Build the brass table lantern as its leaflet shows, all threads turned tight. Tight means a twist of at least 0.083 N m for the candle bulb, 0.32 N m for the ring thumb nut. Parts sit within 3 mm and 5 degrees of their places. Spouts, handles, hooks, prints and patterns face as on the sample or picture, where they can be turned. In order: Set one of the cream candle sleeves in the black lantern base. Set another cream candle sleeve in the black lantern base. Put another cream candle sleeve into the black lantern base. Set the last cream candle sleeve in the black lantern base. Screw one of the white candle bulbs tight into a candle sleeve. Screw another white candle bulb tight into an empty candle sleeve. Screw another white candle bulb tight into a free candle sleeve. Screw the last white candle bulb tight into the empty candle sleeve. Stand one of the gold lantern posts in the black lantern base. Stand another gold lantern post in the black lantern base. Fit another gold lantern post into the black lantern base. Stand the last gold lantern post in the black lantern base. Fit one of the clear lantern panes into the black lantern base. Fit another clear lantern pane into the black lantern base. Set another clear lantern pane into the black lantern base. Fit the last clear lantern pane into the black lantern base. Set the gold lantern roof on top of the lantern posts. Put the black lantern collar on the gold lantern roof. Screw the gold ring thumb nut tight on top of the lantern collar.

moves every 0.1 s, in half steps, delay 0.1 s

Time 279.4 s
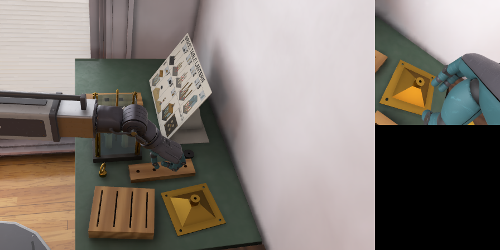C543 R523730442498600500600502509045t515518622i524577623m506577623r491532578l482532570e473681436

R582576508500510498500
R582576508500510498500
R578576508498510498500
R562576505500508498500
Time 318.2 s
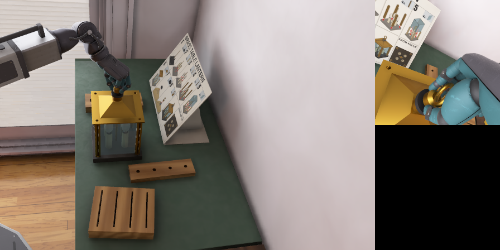C543 R471712514498600499595501470021t516527622i524563623m506563622r492529565l483531557e425664504

R502504498498584500500
R502504498498584500500
R502502498498580502500
R502502498500574502500
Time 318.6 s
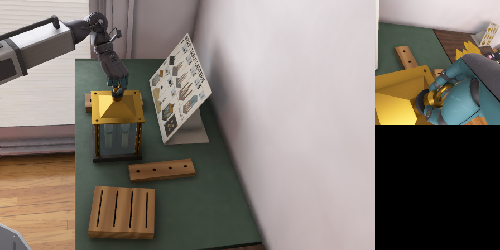C543 R471712514498600499560501420021t515527622i524563623m506563622r492529565l483531557e434664518

R502502498500558502500
R502502498498542502500
R502502498498522502500
hold
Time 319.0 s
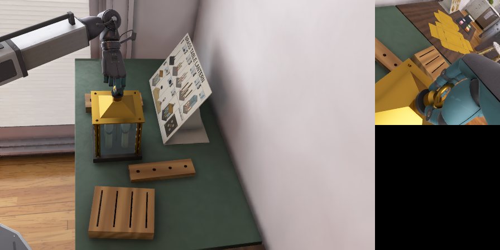C543 R471712514497600499531500405021t514527622i524562623m506563622r492529565l483531557e441664524

R502502498500502500500
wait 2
R502504498t502510497i499495499m500496498l501500500
R502506498t501504500i500498500m500499500r500500499l501500500
Rt500499500i500501500m500501500r500500501l500500501
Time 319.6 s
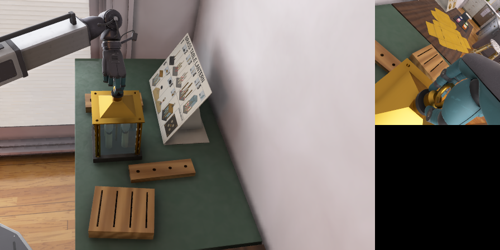C543 R471712514498600499530500405021t514527622i524563623m506563622r492529565l483531557e442664524

Rr499500500l500500501
R502502498i500501500m500501500r500500499
R502498498t500499500i500501500m500501500r500500499
R502496498t500497500i500503500m500503500
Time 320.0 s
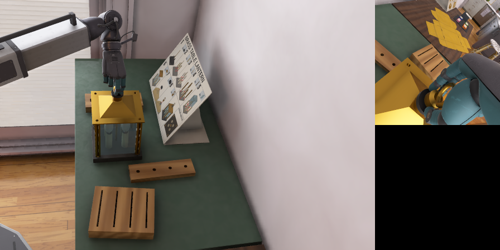C543 R471712514497600499530500405024t514525622i524564623m506564622r492529565l483531557e442665524

R502494498t501493500i500508500m500509500r500500503l500500503
R502488498t501492500i500512500m500512500r499501507l500500504
R502482498504500499500t501491500i500513500m500513500r499501505l500500509
R500482498512500502500i499510500m500509500l500500505
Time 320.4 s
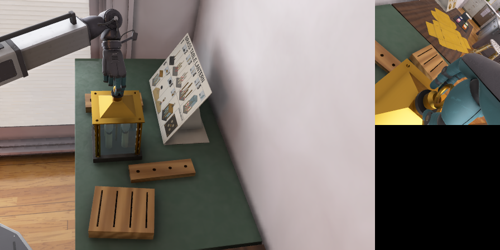C543 R471710514498600500530500405042t514518622i524574623m506575623r492529570l483531560e441662523

R500488498521500505500r500501503l500500505
R507496493527500508500r500501503l500500505
R514502488529500508500r500501503
R520504485529500508500r500501503
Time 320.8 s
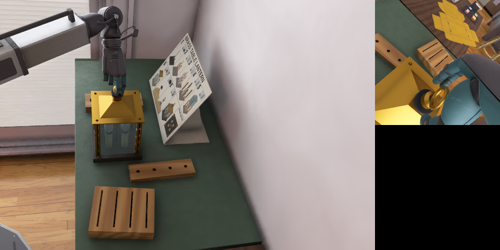C543 R472708514494598516530517406054t515513622i523582623m506582623r492531575l482531567e444658514

R523504481527498510500l500501502
R525502481515496506500
R527500484506494501500
R527500482500490500500r500500501l500501501
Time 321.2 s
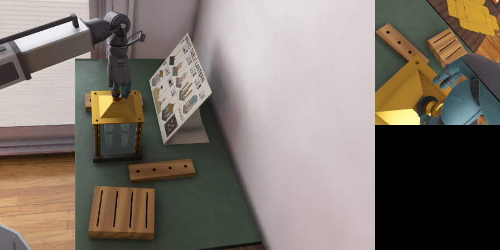C543 R476709511488594531530533411054t515513622i523582623m506582623r492532577l482531569e450656506

R524500473500488500500
R513500466500488500500l500501501
R502500460500488500500
R487500464500486500500
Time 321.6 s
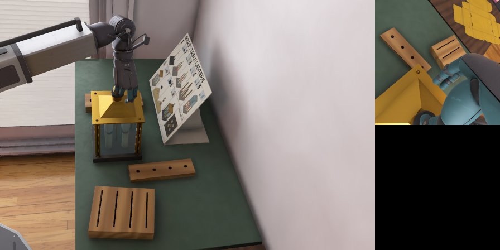C543 R480709505485594530538533414054t515513622i523582623m506582623r492532578l482532570e452656499

R473500476500486500500
R467500493500486500500
R464500509500486500500
R470500524500486500500
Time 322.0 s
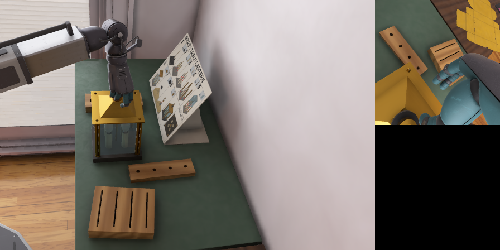C543 R474709501482594529547534418053t516514622i523582623m506582623r492532579l482532570e444657496

R481500536500486500500t498499500
R498500542500486500500t499498500
R516500543500486500500
R533502535500486500500t502497500
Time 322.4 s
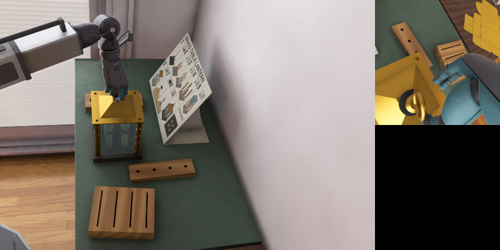C543 R471709509479594526556533424052t512514622i523582623m506582623r492532579l482532570e443657502

R541500522500486500500
R546500505500486500500t503499500
R546500491500486498500t504500500
R536500475500488498500
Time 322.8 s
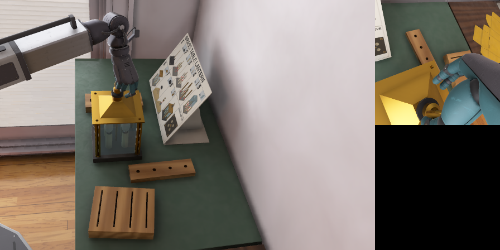C543 R479709513476594523564533431056t514511622i523582623m506582623r492532579l482532570e450656504

R524500463500488500500t502502500
R506500460502486500500t500503500
R489500462502486500500
R476500474500486500500t497502500
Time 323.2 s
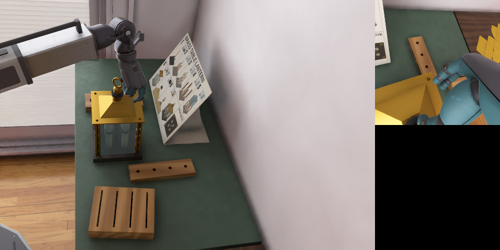C543 R482709506474594522571534438055t519512622i523582623m506582623r492532579l482532570e451657496

R468500487500486500500
R467500501500488500500t496500500
R472500512500490500500t496499500
R481500517500490500500
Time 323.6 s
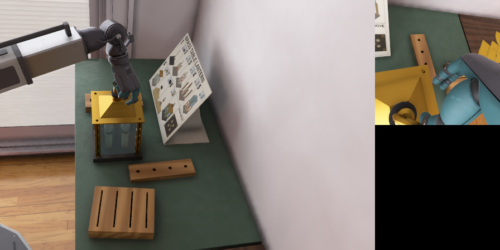C543 R476709504472594519576534445051t515516622i523582623m506582623r492532579l482532570e444657495

R489500519500492500500t499497500
R495500518500494500500
R498500512500496500500t502497500
R501500506t503497500
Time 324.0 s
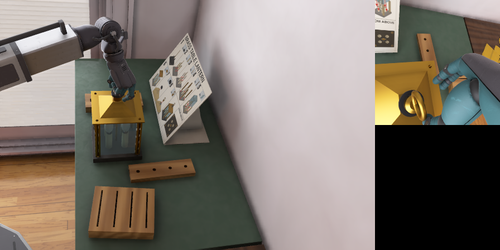C543 R473709508471594517580533450052t512514622i523582623m506582623r492532579l482532570e442657497

R502500502
Rt504498500
hold
Rt504498500
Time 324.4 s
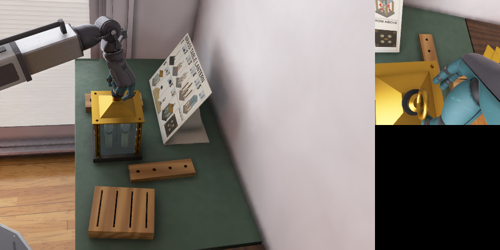C543 R473709508471594517580533450054t513513622i523582623m506582623r492532579l482532570e442657497

Rt504499501
Rt505500500
hold
Rt504501500
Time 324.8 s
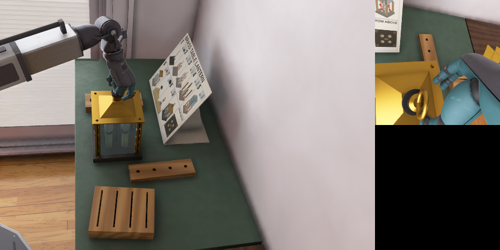C543 R473709508471594517580533450055t515512622i523582623m506582623r492532579l482532570e442657497

Rt504502500
R504500503500500500500
R502498514500496500500t503502499
R504498527498494500500
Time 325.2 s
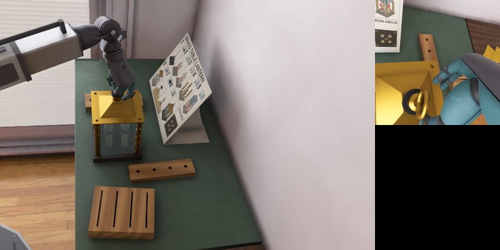C543 R473709509471594517580533450054t515513622i523582623m506582623r492532579l482532570e442657498

R513498532498492500500
R526498530500490500500t503501500
R537500522502488500500t502501500
R543500510502486500500
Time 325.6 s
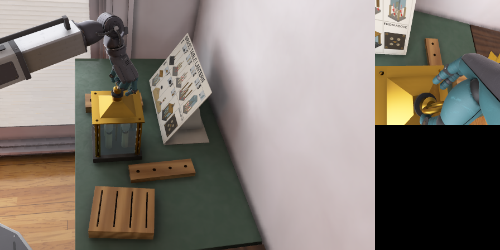C543 R476708516471595514584533456053t517514621i523582623m506582623r492532579l482532570e446656504

R544500492500486500500
R538500477500488500500
R523500465500488500500t497502499
R508500461500486500500t496502500
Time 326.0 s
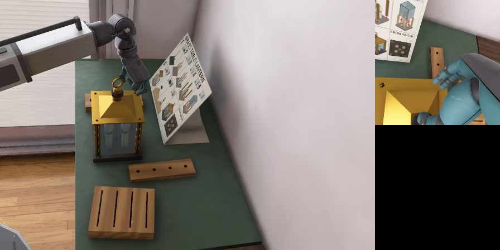C543 R484708514469594511588533465053t520514621i523582623m506582623r492532579l482532570e453656500

R489500462500486500500t495501500
R474500470500486500500t495501500
R464500485500486500500t495499500
R461500502500486500500
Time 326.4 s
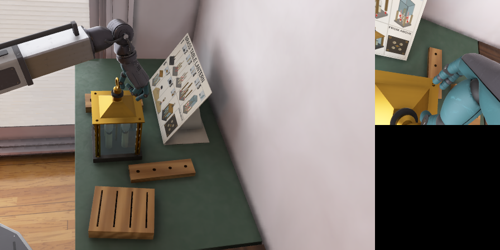C543 R481708507468594508591533475049t516518621i523582623m506582623r492532579l482532570e448656494

R465500521500486500500t498496500
R474500537500486500500
R489500545500486500500t503496501
R505500545500486500500t504497501
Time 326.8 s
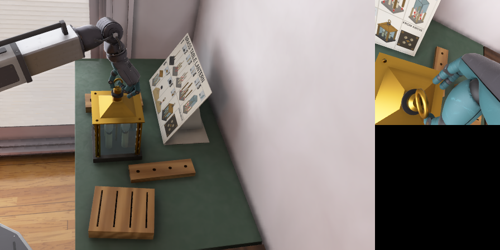C543 R474708512467594504593533485052t510515621i523582623m506582623r492532579l482532570e443657498

R522500540502486500500t505498500
R536500530502486500500t505500500
R545500513500486500500t505501500
R543500494500488500500t504502500
